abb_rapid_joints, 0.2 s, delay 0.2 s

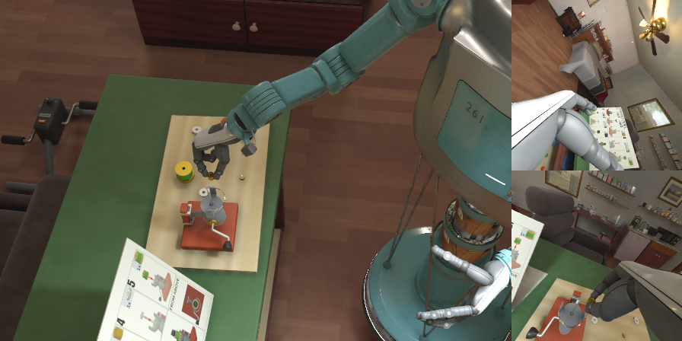R joints 21 26 -5 107 2 -92 69, 514 -374 1021, 25 16 -95, 54 -84 0, 1, tips 15 35 125, 16 60 126, 6 44 69. L joints -29 3 -11 133 19 -17 91, 379 114 1091, 63 -76 17, -75 -54 37, 96, tips 15 12 123, 21 -106 124, 4 -106 125. Torso joints 431. Camera 854 301 2159, -31 -45 -84, -78 63 -6
T_ROB_R: MoveAbsJ [20.7,26.4,-5.1,107.3,1.9,-91.6,68.9], vmax, fine, tool0;
T_ROB_R: g_MoveTo 1.2;
T_ROB_R: Set_thumb [14.9,35.5,124.6];
T_ROB_R: Set_index [15.7,59.8,126.1];
T_ROB_R: Set_middle [6.4,43.6,68.5];
T_ROB_L: MoveAbsJ [-29.5,2.7,-10.7,132.7,19.2,-16.8,90.9], vmax, fine, tool0;
T_ROB_L: g_MoveTo 96.0;
T_ROB_L: Set_thumb [15.1,11.9,123.1];
T_ROB_L: Set_index [21.2,-105.6,124.3];
T_ROB_L: Set_middle [4.1,-106.1,125.3];
Set_torso [430.6];

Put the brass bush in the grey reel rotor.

T_ROB_R: MoveAbsJ [23.5,25.9,-6.6,103.7,3.8,-88.3,66.1], vmax, fine, tool0;
T_ROB_R: g_MoveTo 0.0;
T_ROB_R: Set_thumb [15.3,41.7,122.9];
T_ROB_R: Set_index [16.5,54.0,124.6];
T_ROB_R: Set_middle [6.3,43.5,68.3];
T_ROB_L: MoveAbsJ [-29.4,2.8,-10.7,132.7,19.3,-16.8,90.9], vmax, fine, tool0;
